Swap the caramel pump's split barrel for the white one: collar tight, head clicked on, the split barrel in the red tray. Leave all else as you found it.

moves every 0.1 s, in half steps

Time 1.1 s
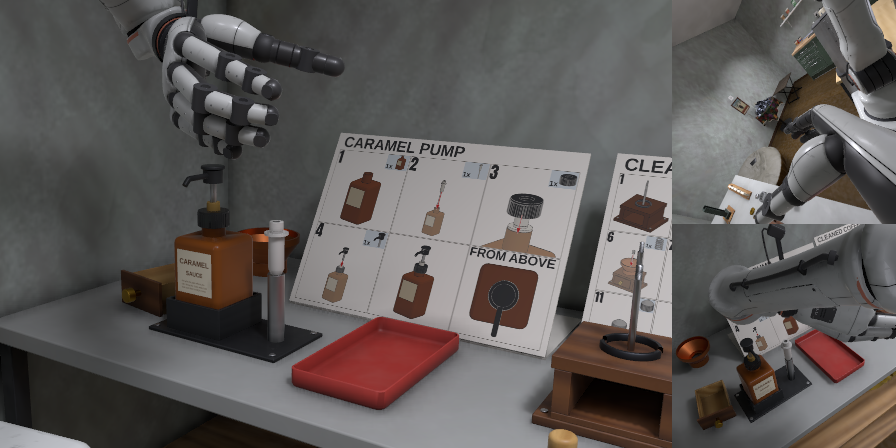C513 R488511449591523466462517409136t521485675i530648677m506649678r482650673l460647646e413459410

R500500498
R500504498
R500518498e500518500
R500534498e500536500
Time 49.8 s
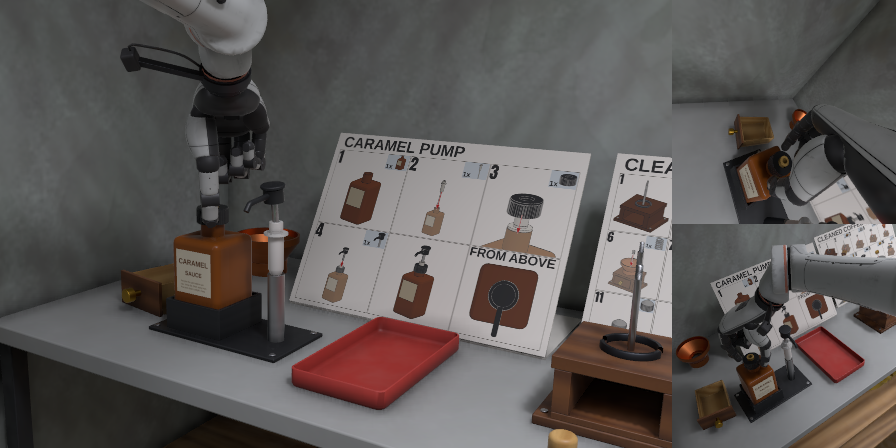C513 R454559520498600499495501600034t521528677i521605678m509562604r486558590l470555582e413475401

R498498498501554496500m500500502r500500503l500500502
R498498498501548496500l501501502
R500498498501546496500r500499502
R500496498501548496500
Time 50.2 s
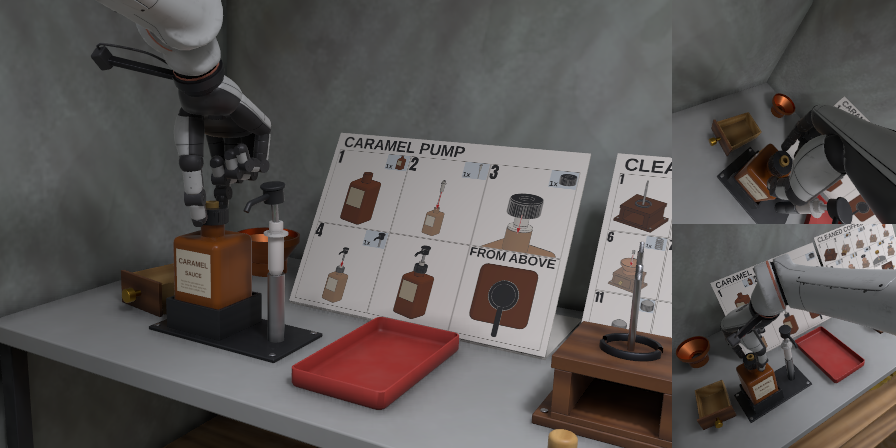C513 R454559520499600499532501595034t521528677i521605678m509562605r486558593l470556584e409475395

R500498500500548498500
R500498500500548498500
R500498500500548498500
R500498500501548496500
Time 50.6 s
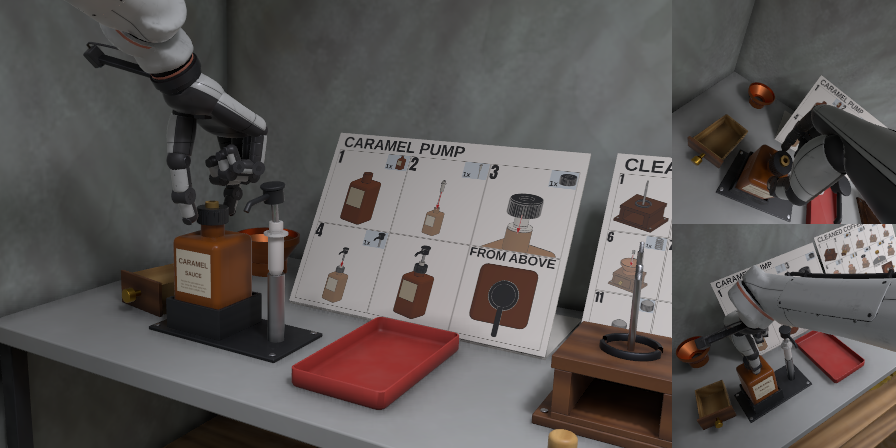C513 R454559520498600500560501580034t521528677i521605678m509562605r486557594l470556584e408475394

R500500500499556496500
R500498498498566498500
R500498500498576498500
R502500500498586498500
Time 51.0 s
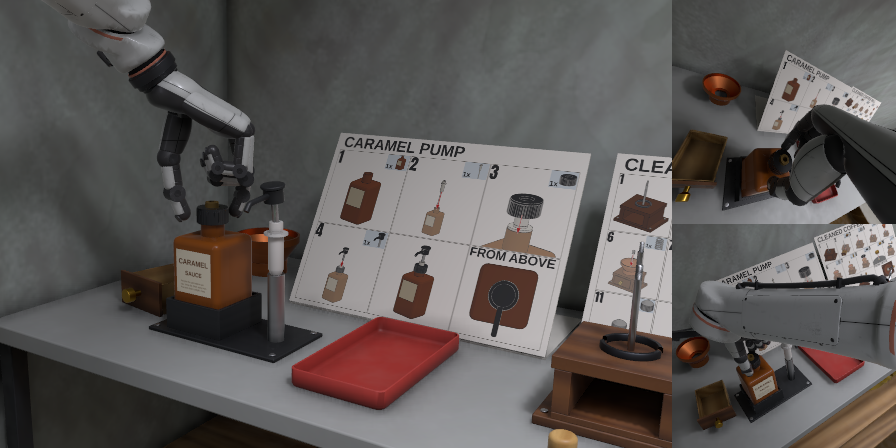C513 R454558520499600501594501535034t521528677i521605678m509562605r486557594l470556584e409475401

R502500500498594498500
R502500500496596499500
R500500500496598499500t500504500i500495500
R500502500496596499500t500506500i500494500
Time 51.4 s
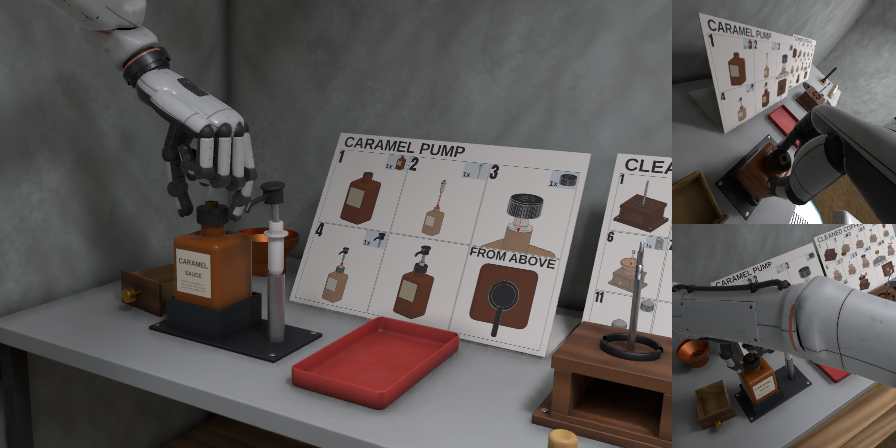C513 R454558520499600501593501464030t521530677i522602678m509562605r486557594l470556584e411480422

R502502498496586499500i500494500
R502502498498558500500t500504500i500499500
R502502498498528500500t500504500
R501500496498514500500t500500499i500497499
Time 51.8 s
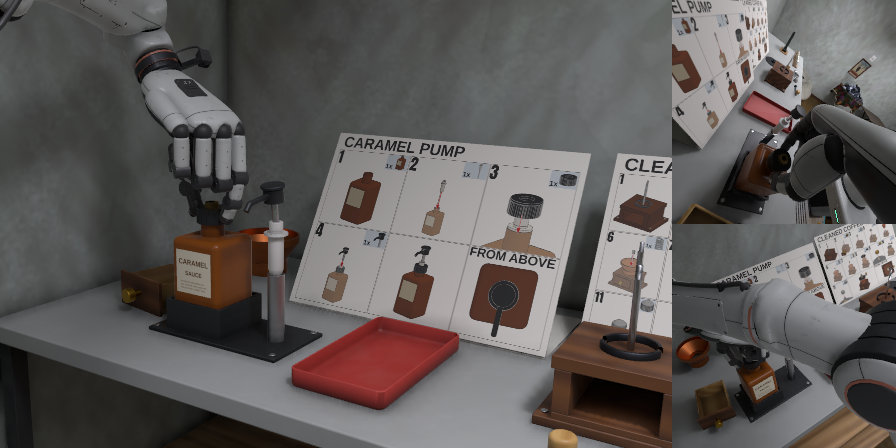C513 R454558520500600500573500432024t522536677i522601679m509562605r486557594l470556584e413486436

R500500498498502500500t501507498i501488497m500500498r500500498l500500499
R500498498500478500500t501518495i502477494m500500495r500500496l500500496
R500496498500452500500t502529491i504467490r500500496
R500496500500428500500t502530491i505466489m500500495r500500496l501501496
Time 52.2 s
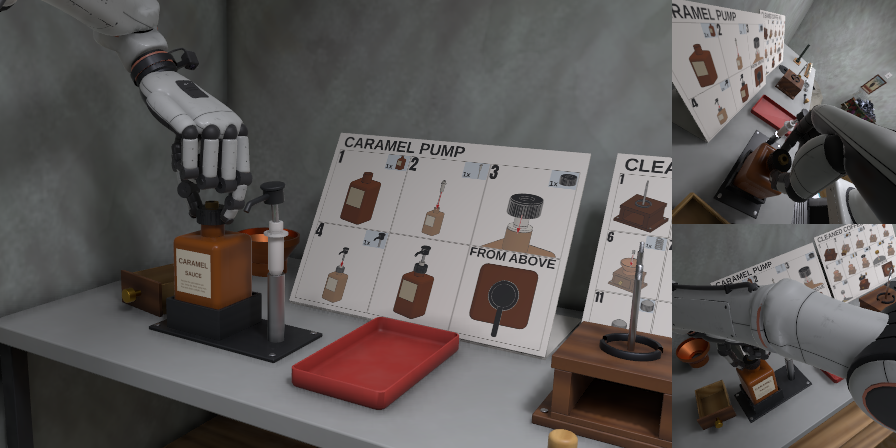C513 R454559520500600499583500445019t522539675i521597677m509562601r486557590l470556581e412484432

R500494500500412500500m500500496r500500496l501501496
R498494500502404500500m500500496r500501496
R498494500504402501500m500500496r500501496l500501497
R498494500504404501500m500500496r500501496l500501497
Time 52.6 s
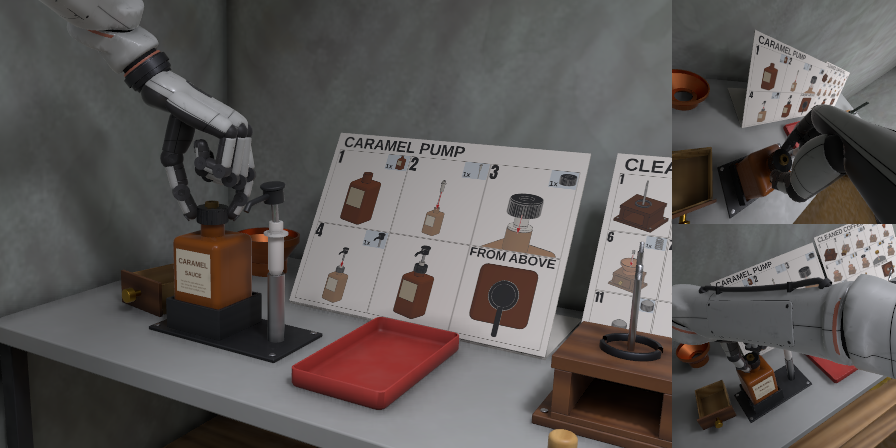C513 R454559519499600498598501519019t521539676i521597677m509562595r486558584l470558576e410477412

R498494502504406499500m500500496r500501496l500501497
R498494502504414499500t503529491i505468490m500501496r500501497l500501497
R498496500506428501500
R500496500506442501500t503527492i505470491m500502498r499502498l500501499
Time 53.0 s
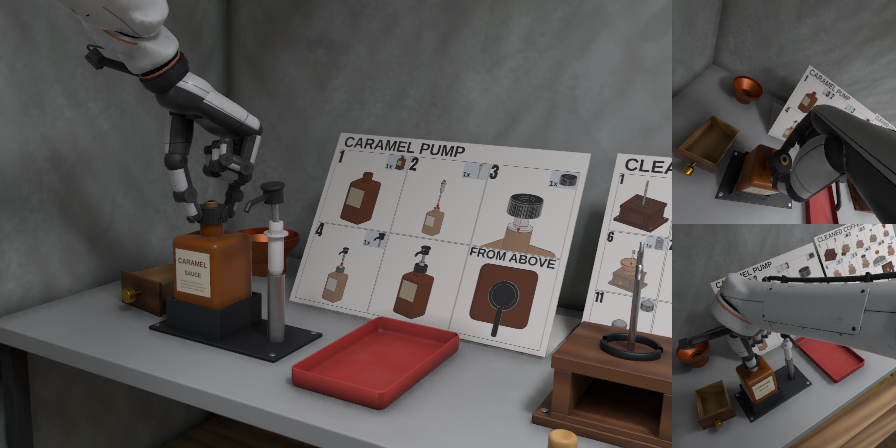C513 R454559520500600498574502568020t521539676i521597677m509563590r486559581l469559573e409475397

R500496500504450501500t504526492i505471491
R500496500502450500500i505472492r499502499
R500498500502452500500t503525493i505473492
R500498500502454502500
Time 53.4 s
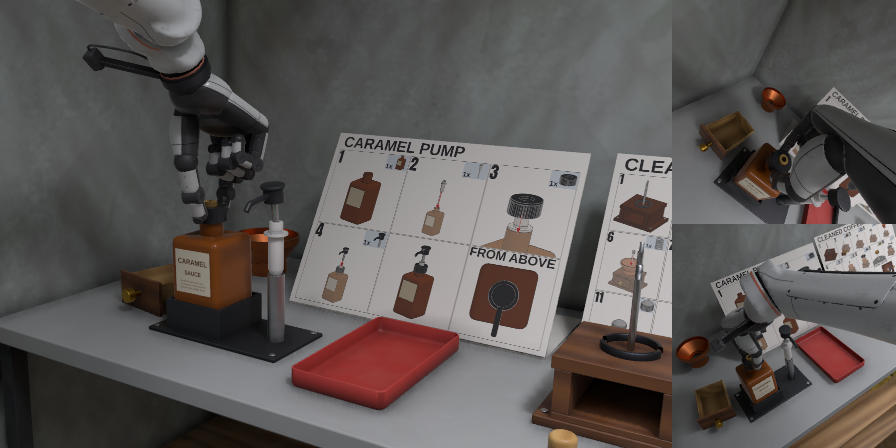C513 R454559520501600499543501590021t521538676i522596677m509564589r485561580l469559572e408475394

R500498500502454502500
R500498500502454502500
R500498498502454502500
R500500498502450502500
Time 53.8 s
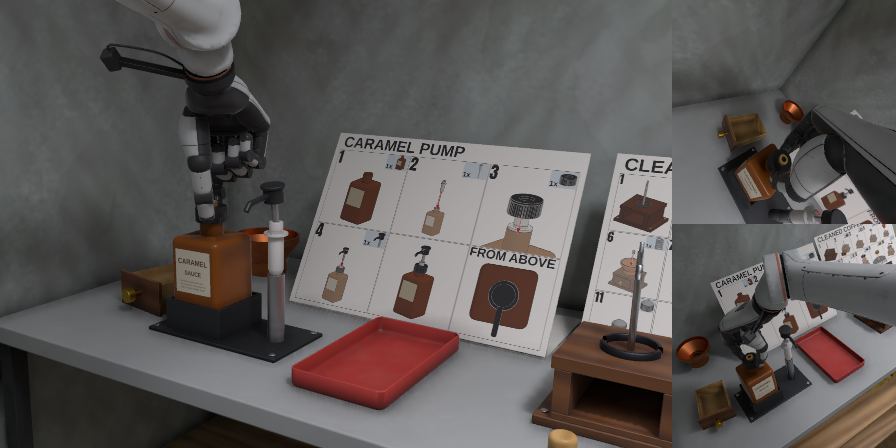C513 R454558520500600499504501600021t521538676i522596678m509564589r485561580l469559572e410475397

R498500500502446502500
R498498500500446502500
R498500500500442502500
R498500500500434502500
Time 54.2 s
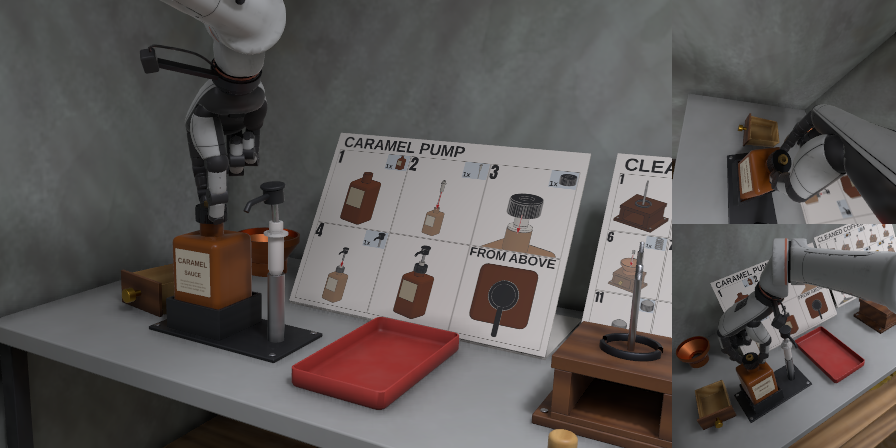C513 R454558520501600500461500592021t521538676i522596677m509564589r485561580l469559572e415476405

R498500498500426502500
R498502498498418502500
R496502499497410503500
R496500499495424503500
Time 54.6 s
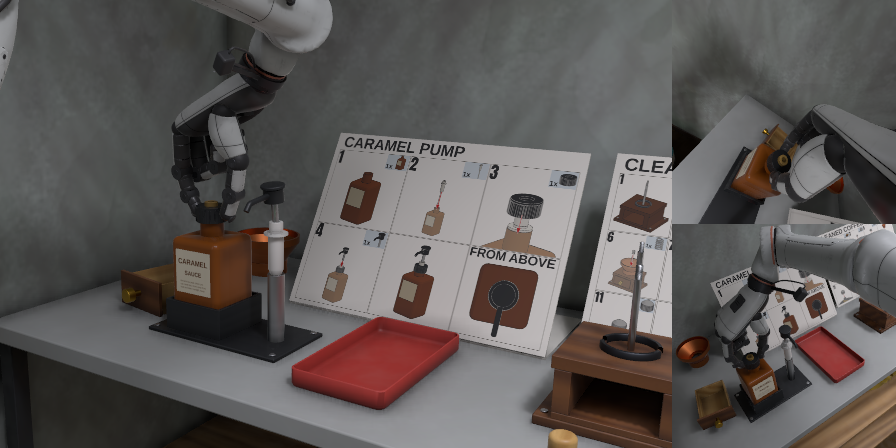C513 R454558520501600501419500559021t521537676i522595677m509564589r485561580l469559572e426481420

R498494498495458503500i503475493
R497492497
R497494497
Rt503525493i503477493
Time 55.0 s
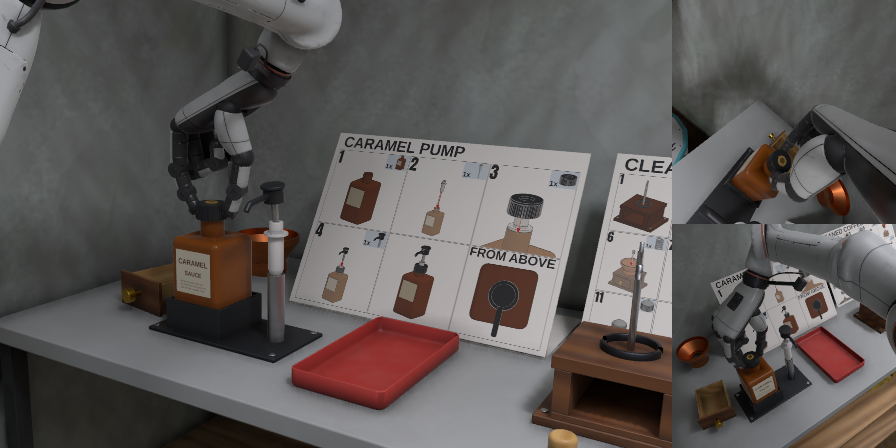C513 R454557520500600501409500542021t522537676i522595678m509564589r485561580l469559572e429484425

Rt503523494i503479494
Rt502522494
R497490497500500498500i502480494
R497466495505500495500t502522494
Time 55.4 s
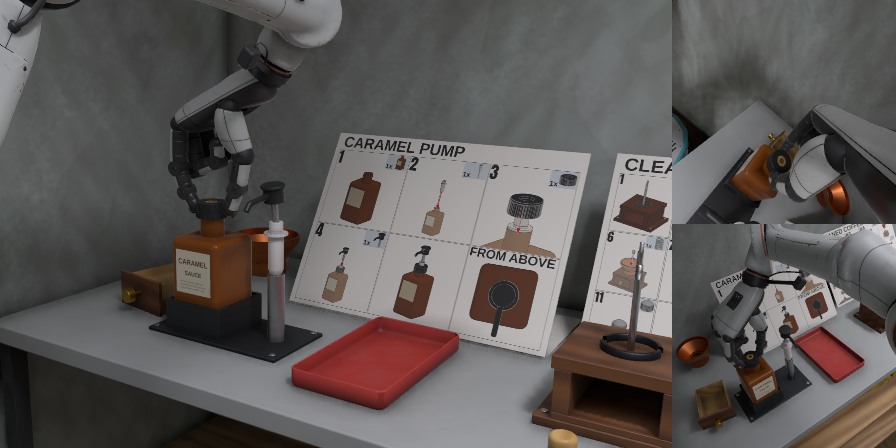C513 R454555520501600501409500542022t522536676i521595678m509564589r485561580l469559572e429484425

R499444494510502494500
R508432490512506490500
R527432481511516488500t501524493i504478494
R552438469511536486500
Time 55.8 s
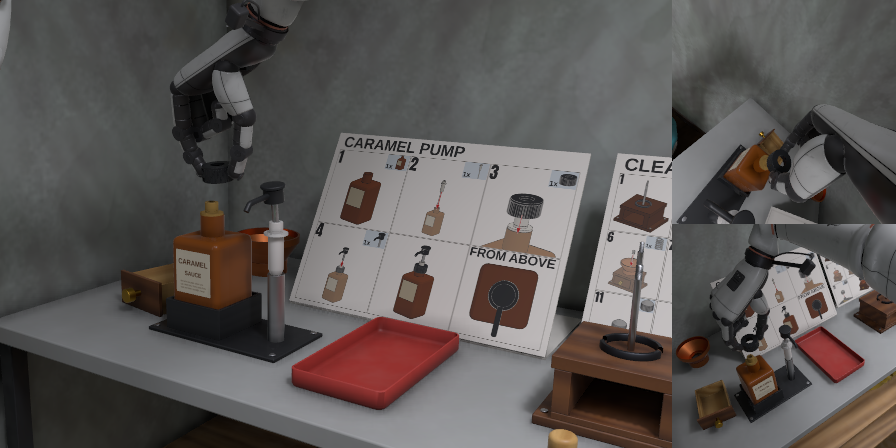C513 R458541518509599509414503551021t522537676i522596678m509564589r485561580l469559572e425480418

R575448457511554486500
R589454450511562488500t501525493i503476493
R599468451512566490500
R605488452512566494500
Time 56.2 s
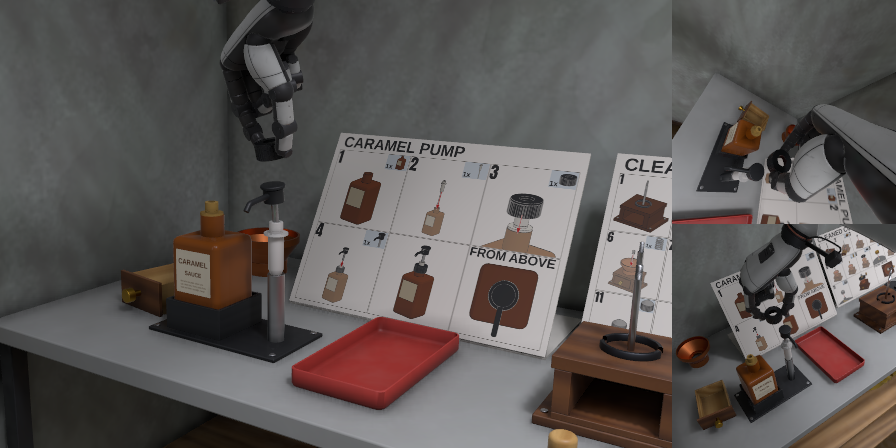C513 R479533509520597510446502584021t522537676i521596678m509564589r485561580l469559572e418476404

R607510452509566498500
R607528454506564501500
R606540456507560504500t501524493i504477493
R604548458507558506500
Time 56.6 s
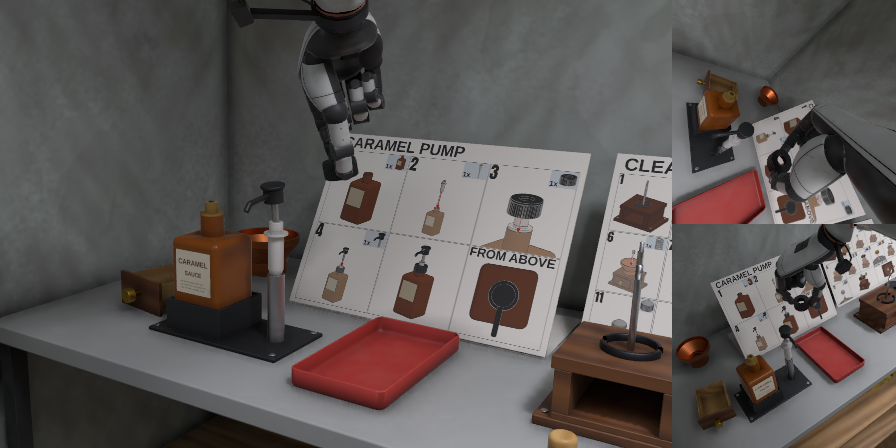C513 R499538500520598506485497599021t522537676i521596678m509564589r485561580l469559572e416476400

R595556462507556506500
R578572470506554508500
R556584480504546509500t501526493i504476493
R526594494502534511500i504475493
